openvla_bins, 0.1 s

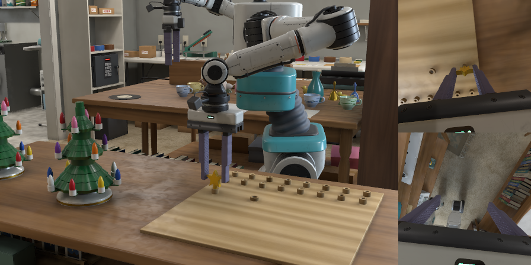R -101 -274 1941, 0 97 22, 17 -22 96, 128. L 39 107 1261, 0 97 23, -89 -10 45, 44. Base. Camera 1203, 0 -97 -23

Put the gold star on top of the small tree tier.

128 128 128 128 128 128 255 128 127 128 128 128 128 79 128 128 128
